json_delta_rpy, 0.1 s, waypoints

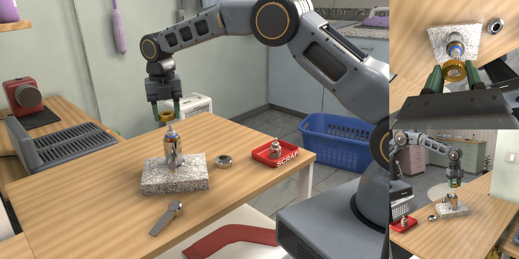R 565 271 206, -1 0 -100, -30 -95 0, 47. Camera -257 552 546, 83 -37 -42, -44 -90 -8

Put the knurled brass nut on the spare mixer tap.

{"arm": {"position": {"x": 4.5, "y": -5.7, "z": -7.1}, "rotation": {"roll": 0.0, "pitch": -0.1, "yaw": 6.1}, "grip": 0.39}}
